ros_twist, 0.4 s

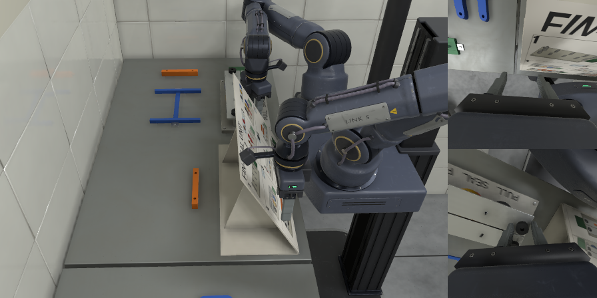R 271 -171 936, -1 0 -100, -44 90 1, 37. L 252 327 1044, 0 0 -100, 0 -100 0, 65. Base. Camera 405 976 1759, -2 -76 -65, -100 3 0

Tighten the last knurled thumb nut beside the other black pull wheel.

right_twist: {linear: {x: 0.002, y: 0.000, z: -0.001}, angular: {x: 0.00, y: -0.02, z: 0.00}}
right_gripper: {position: 0.000}
left_twist: {linear: {x: 0.000, y: 0.000, z: 0.000}, angular: {x: 0.00, y: 0.00, z: 0.00}}
left_gripper: {position: 0.065}
cmd_vel: {linear: {x: 0.000, y: 0.000}, angular: {z: 0.000}}
